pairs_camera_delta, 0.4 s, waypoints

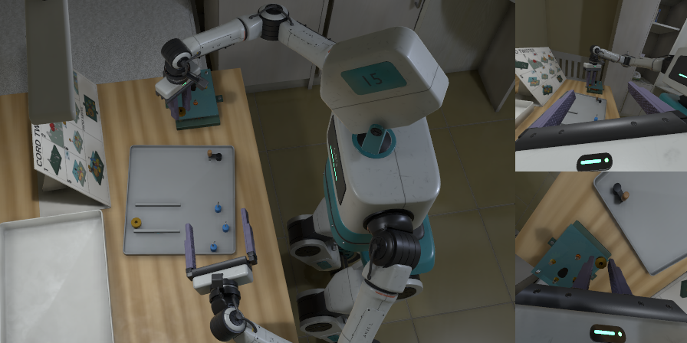R -222 -176 2100, -4 50 87, -68 62 -39, 34. L -96 120 1716, -12 -81 57, 95 -27 -18, 128. Base. Camera 1814, 5 -49 -87

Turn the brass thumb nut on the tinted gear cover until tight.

R: position x=-1 y=+0 z=+1 rotation rx=+2.4 ry=-24.2 rz=-42.8 grip=-5 | L: rotation rx=+0.0 ry=-0.1 rz=-0.1 | base forward=+0 left=+0 turn_left=+0.0
